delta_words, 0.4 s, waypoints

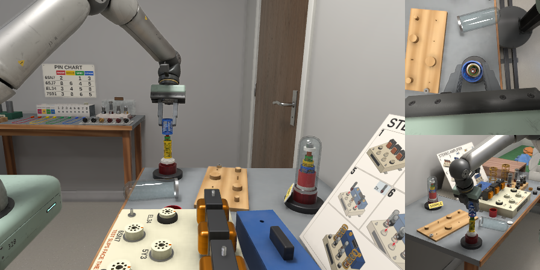R -109 141 844, 2 88 -47, -100 0 -4, 33. Camera 1125, 0 21 98, 100 -2 0

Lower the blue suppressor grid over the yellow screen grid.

R down 45 away 1 tipaway 0 close 4
